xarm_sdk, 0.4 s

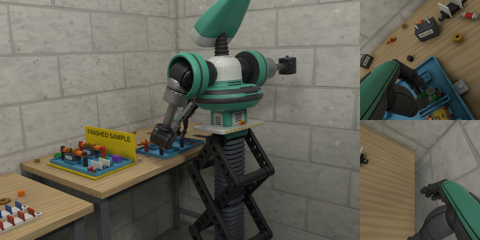R 417 -372 192, 0 0 -100, 98 -18 0, 96, tips 15 -12 123, 21 106 124, 4 106 125, -13 107 122, -28 104 102. L 341 -15 48, 0 0 -100, -98 -22 0, 8, tips 15 -35 125, 23 -59 125, 6 -58 126, -10 -43 56, -22 -41 51. Base. Camera -1055 1123 502, 76 -62 -20, -63 -77 -3
right.set_servo_cartesian([417.0, -372.4, 191.9, -179.8, 0.1, 79.9])
right.set_gripper_position(850)
right.move_thumb(14.9, -12.0, 123.1)
right.move_index(21.1, 105.6, 124.2)
right.move_middle(4.0, 106.3, 125.3)
right.move_ring(-12.5, 106.7, 121.6)
right.move_little(-28.2, 104.4, 102.2)
left.set_servo_cartesian([341.3, -14.6, 47.6, -179.9, 0.2, -77.4])
left.set_gripper_position(74)
left.move_thumb(15.3, -34.8, 124.6)
left.move_index(23.4, -58.7, 125.3)
left.move_middle(6.2, -57.6, 125.6)
left.move_ring(-9.9, -43.3, 56.0)
left.move_little(-22.1, -41.4, 50.8)
base.move(0.0, 0.0, 0.0)

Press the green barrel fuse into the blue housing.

right.set_servo_cartesian([417.1, -372.3, 191.9, -179.8, 0.1, 79.9])
left.set_servo_cartesian([343.8, -14.8, 37.0, -180.3, 0.8, -78.9])
left.set_gripper_position(0)
left.move_thumb(16.2, -50.1, 119.5)
left.move_index(22.9, -52.2, 122.6)
left.move_middle(5.8, -48.2, 121.6)
left.move_ring(-10.0, -42.7, 55.8)
left.move_little(-21.8, -41.5, 50.7)
